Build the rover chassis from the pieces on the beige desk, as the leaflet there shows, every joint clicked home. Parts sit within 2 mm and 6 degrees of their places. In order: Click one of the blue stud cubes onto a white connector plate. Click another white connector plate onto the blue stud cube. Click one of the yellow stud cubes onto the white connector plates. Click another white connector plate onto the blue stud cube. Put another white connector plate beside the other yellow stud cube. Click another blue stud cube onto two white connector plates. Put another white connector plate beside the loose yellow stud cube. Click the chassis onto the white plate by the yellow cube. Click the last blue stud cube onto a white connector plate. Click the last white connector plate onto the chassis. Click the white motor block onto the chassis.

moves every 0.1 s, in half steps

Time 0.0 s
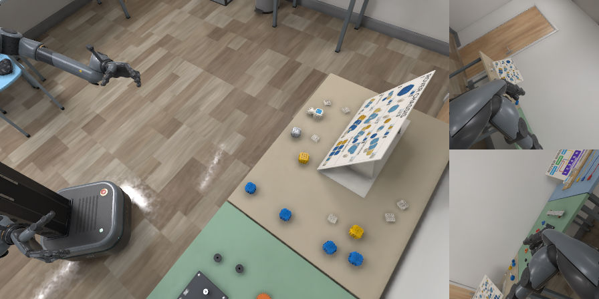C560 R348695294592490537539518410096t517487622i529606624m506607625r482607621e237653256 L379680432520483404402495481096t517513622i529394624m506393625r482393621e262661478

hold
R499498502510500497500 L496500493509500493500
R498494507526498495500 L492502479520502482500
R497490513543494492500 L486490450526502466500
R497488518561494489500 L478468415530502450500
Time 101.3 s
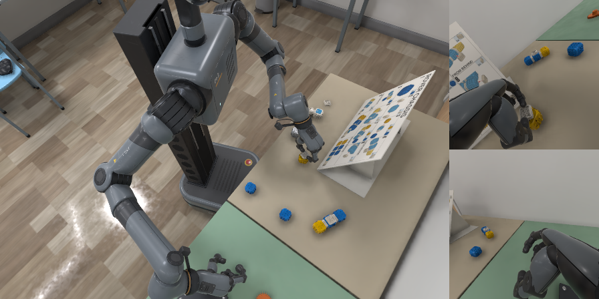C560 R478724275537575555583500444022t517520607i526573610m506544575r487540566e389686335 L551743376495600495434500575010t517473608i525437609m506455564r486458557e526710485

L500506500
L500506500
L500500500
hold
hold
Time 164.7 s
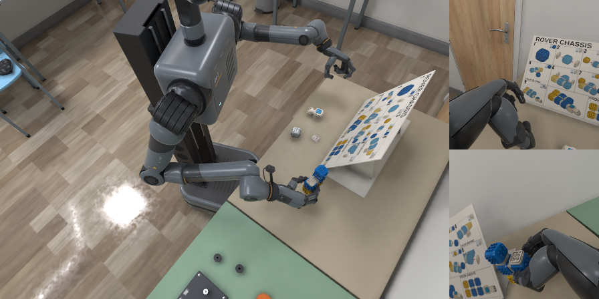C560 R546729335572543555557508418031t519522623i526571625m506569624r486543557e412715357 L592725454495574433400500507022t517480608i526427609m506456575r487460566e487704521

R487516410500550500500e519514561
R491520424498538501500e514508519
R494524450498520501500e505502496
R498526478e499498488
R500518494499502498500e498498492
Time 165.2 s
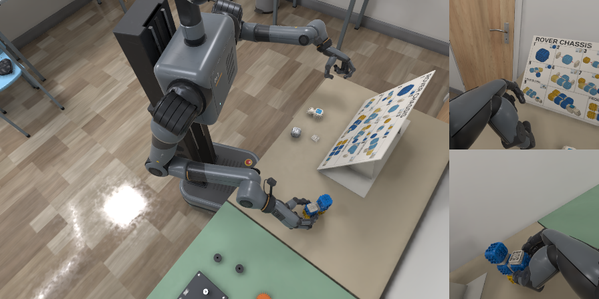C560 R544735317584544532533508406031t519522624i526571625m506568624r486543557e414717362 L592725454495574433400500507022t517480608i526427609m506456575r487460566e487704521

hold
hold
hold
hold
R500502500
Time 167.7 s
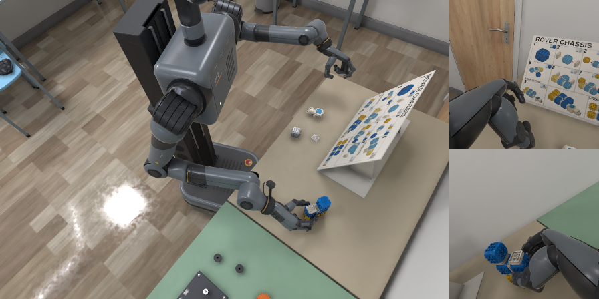C560 R544738317584543532532507406035t519519624i526572625m506570625r486543557e414716361 L592725454495574433400500507022t517480608i526427609m506456575r487460566e487704521

Rt500499500i500502500m500502500
Rt500498500i500503500m500503500
Rt499492500i501508500m500510500r500498504
Rt498492500i501509500m500510500r500498506
Rt498495500i500505500r500498507
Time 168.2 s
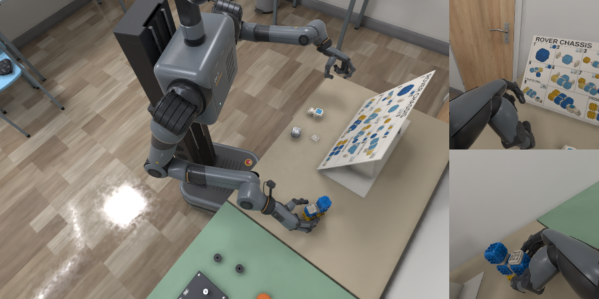C560 R544738317584543532532507406052t518512624i527581625m506580625r487541561e414716361 L592725454495574433400500507022t517480608i526427609m506456575r487460566e487704521

Rr500499505
Rt499500500r500500504
Rr500500502
hold
hold
R481488493
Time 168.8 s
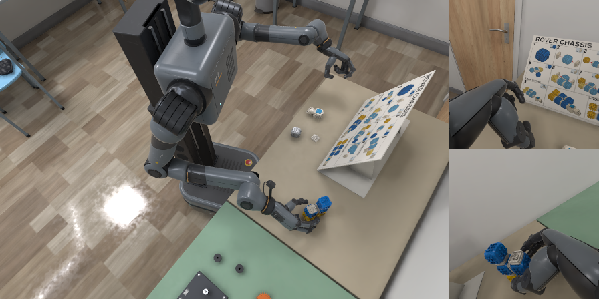C560 R544738317584543532532507406054t517511624i527582625m506581625r487540566e414716361 L592725454495574433400500507022t517480608i526427609m506456575r487460566e487704521

R463472488
R461446486
R470422488498496501500
R485406490499486504500
R495398491498474509500
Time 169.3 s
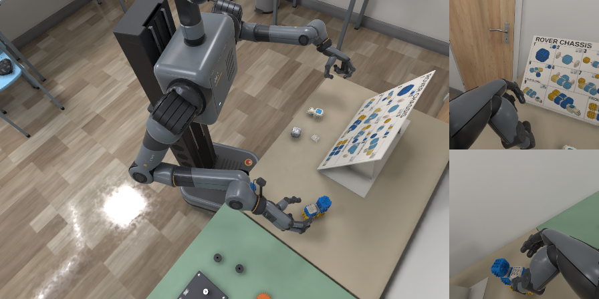C560 R536721314582544535536507407054t517511624i527581625m506582625r487540566e403708350 L592725454495574433400500507022t517480608i526427609m506456575r487460566e487704521

R495396491497462511500e470404350
R490402493495456512500e474370356
R479436493494462510500e472358394
R469472492494470508500
R461490488495474505500
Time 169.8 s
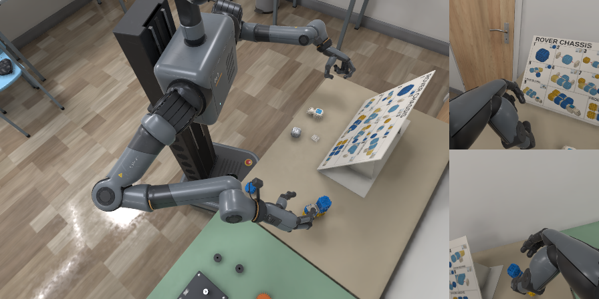C560 R532702313563553556563507423054t517511624i527581625m506582625r487540566e396675318 L592725454495574433400500507022t517480608i526427609m506456575r487460566e487704521

R462494484496474507500e487374468
R462502482496472507500e498424484
R458516483494466508500e497502503
R452526484491460507500e498558515
R446532486490452507500e509566510
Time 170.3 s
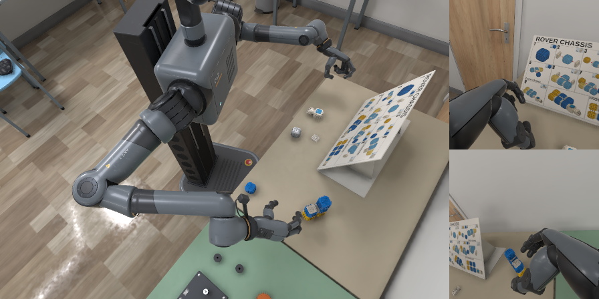C560 R519704309539561569584508446054t517512624i527581625m506582625r487540566e394664316 L592725454495574433400500507022t517480608i526427609m506456575r487460566e487704521

R441542483488444508500e523548493
R437550484487438506500e529532484
R436552487486436502500e531522479
R438552493484436501500
R441556504483436499500
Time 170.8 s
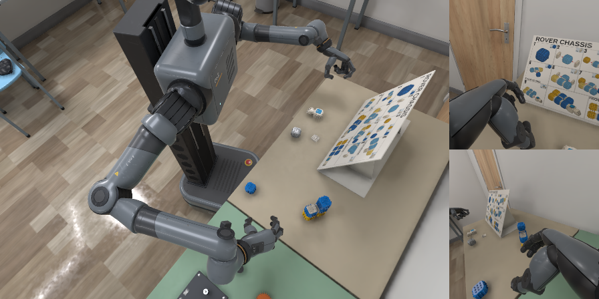C560 R501717305498572570600505498053t517512624i527581625m506582625r487540566e400672313 L592725454495574433400500507022t517480608i526427609m506456575r487460566e487704521

R451558524485436498500
R470556550486436496500
R493544573486436494500
R519530588487436491500e543500469
R533520595488440489500
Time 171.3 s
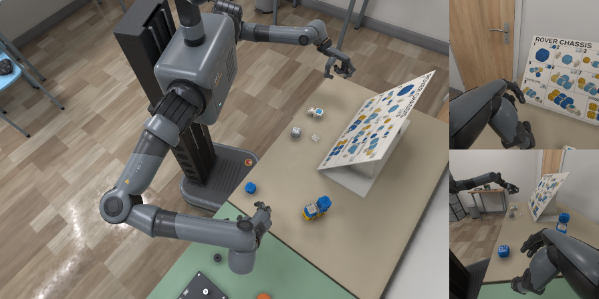C560 R494730319466581548584503554053t517512624i527581625m506582625r487540566e409674307 L592725454496574433400500507022t517480608i526427609m506456575r487460566e487704521

R538514591490448488500
R535510579493458490500
R528506563496470493500
R519504546498480494500
R513504530499490496500
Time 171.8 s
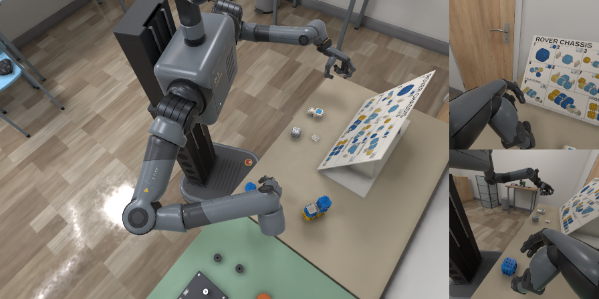C560 R502733338459586529559501581053t517512624i527581625m506582625r487540566e423679302 L592725454495574433400500507022t517480608i526427609m506456575r487460566e487704521

R507502517499496498500
hold
hold
hold
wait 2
R495510505
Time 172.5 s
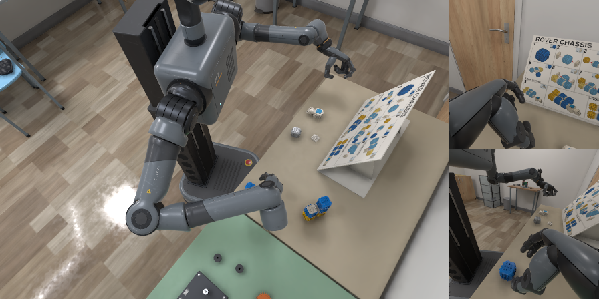C560 R503733340459587528557501582053t517512624i527581625m506582625r487540566e424680302 L592725454495574433400500507022t517480608i526427609m506456575r487460566e487704521

R488520510
R483528515502500499500
R482536516
R482538516
R481536514
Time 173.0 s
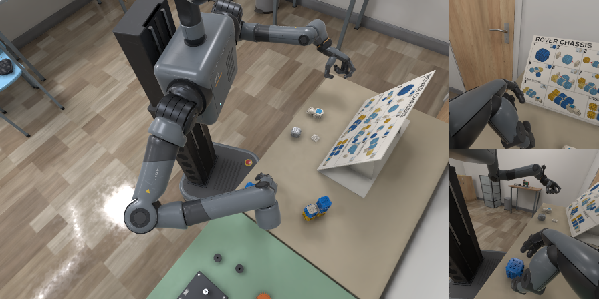C560 R499741344459587529557500582053t517512624i527581625m506582625r487540566e421682304 L592725454495574433400500507022t517480608i526427609m506456575r487460566e487704521

R486528510
R491520507500502500500
R495510504
R498502501500500500500
hold
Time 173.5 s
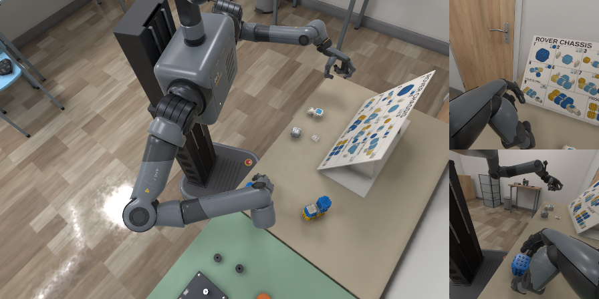C560 R496746345459587529558500581053t517512624i527581625m506582625r487540566e419683305 L592725454495574433400500507022t517480608i526427609m506456575r487460566e487704521

Rt500503500i500497500m500497500
Rt500505500i500495500m500495500
Ri500495500m500495500
Rt500504500i499494500m500495500
Rt500504500i499494500m500495500
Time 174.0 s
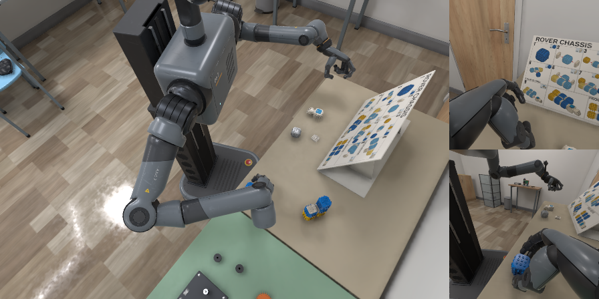C560 R496746345459587529558500582043t517516624i526576625m506576625r487540566e419683305 L592725454495574433400500507022t517480608i526427609m506456575r487460566e487704521

Rt500504500i499494500m500495500
Rt500504500i499493500m500495500
Rt500499500i500498500m500495500
Rt500506499i500495499m500498499
Rt501520496i499490497m500493497r500500498
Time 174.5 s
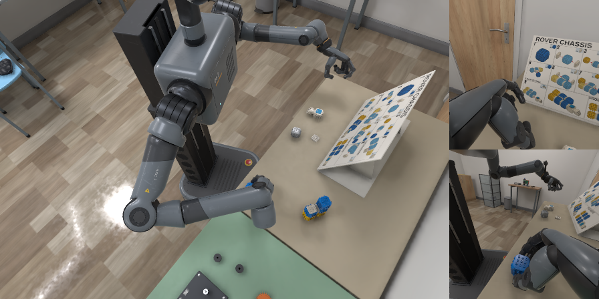C560 R496746345459587529558500582036t517517624i526570625m506570625r487540566e419683305 L592725454495574433400500507022t517480608i526427609m506456575r487460566e487704521

Rt503532491i499485495m500488495r500500497
Rt504535489i499483495m500486495r500500497
Rt505535489i499482495m500484495r500500497
Rr500500497
Ri498481494m500484494r500500497
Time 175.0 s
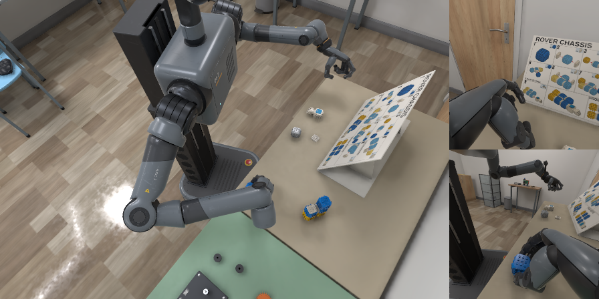C560 R496746345459587529558500582033t516520623i526569625m506570625r487540562e419683305 L592725454495574433400500507022t517480608i526427609m506456575r487460566e487704521

Rr500500497
hold
R500496500r500501498
R502478499
R509460493500504500500
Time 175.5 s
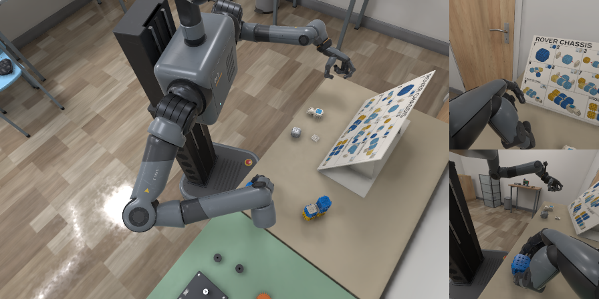C560 R496744345459587529558500582033t516520624i526569625m506570624r487541558e419682305 L592725454495574433400500507022t517480608i526427609m506456575r487460566e487704521

R525456476500524500500r500501499
R541460461500546500500
R544470458500558500500
R542478459500564500500
R539480462500564500500
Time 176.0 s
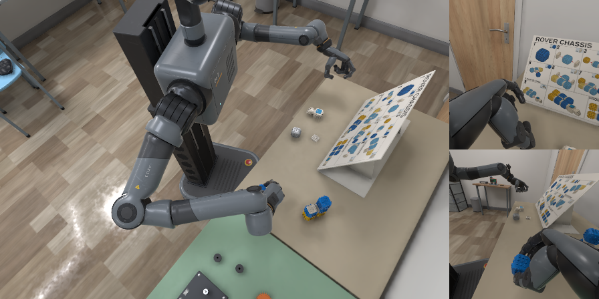C560 R507734337474587543586500551032t516520624i526569625m506570624r487542557e412679307 L592725454495574433400500507022t517480608i526427609m506456575r487460566e487704521

R536482467500564500500e464488519
R535484469500564500500e464486519
R533484470499564498500e466484518
R531484470498564499500e469494521
R530484473498564501500
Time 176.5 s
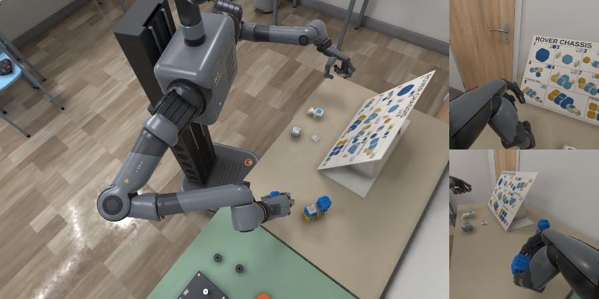C560 R518729328503587549600501493032t516520624i526569625m506570624r487542557e403676311 L592725454495574433400500507022t517480608i526427609m506456575r487460566e487704521

R532484474500564500500
R535484476499564498500
R535484476499564498500
R536482473498564499500
R540480472498564501500
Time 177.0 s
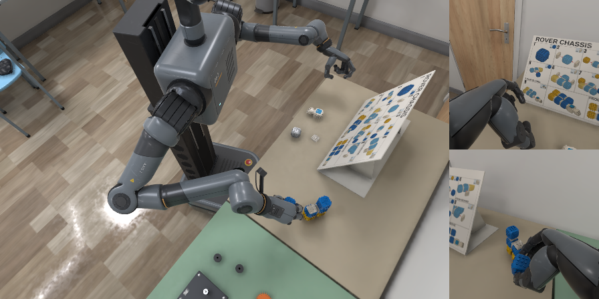C560 R528725320530587539578501437032t516520624i526569625m506570624r487542557e403692322 L592725454495574433400500507022t517480608i526427609m506456575r487460566e487704521

R542480472498564501500
R544482471498560501500
R546482470500554500500
R544486471500544500500
R539494475498532501500
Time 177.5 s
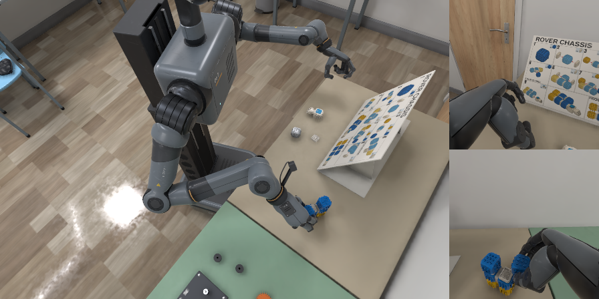C560 R539720312545587520539501408032t516520624i526569625m506569624r487542557e423709327 L592725454496574433400500507022t517480608i526427609m506456575r487460566e487704521

R523504485498516501500
R507508496
R500506500
Rt506534489r500501499
hold
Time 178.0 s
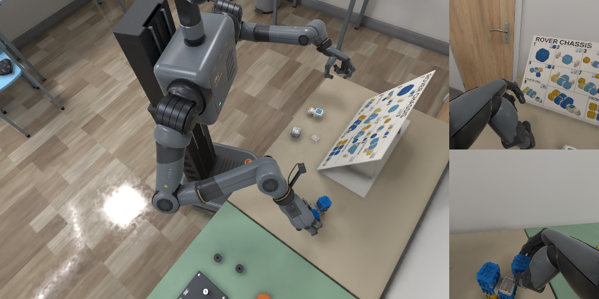C560 R543721309547587515529500404032t516520624i526569625m506569624r486543557e428711327 L592725454496574433400500507022t517480608i526427609m506456575r487460566e487704521

hold
hold
hold
hold
R503500510
R504498522
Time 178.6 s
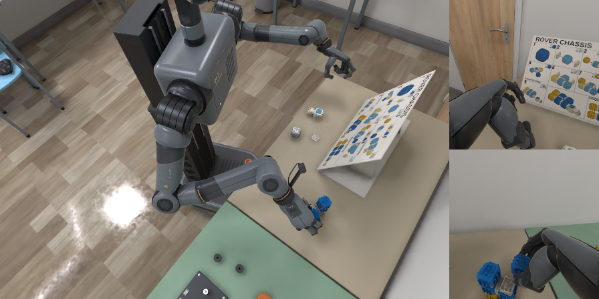C560 R543721310547587515529500404032t517520624i526569625m506569624r486543556e428711327 L592725454495574433400500507022t517480608i526427609m506456575r487460566e487704521

R507498531501498502500
R508500535e510502497
R506506527500498500500
R502512516
R500512508500498500500
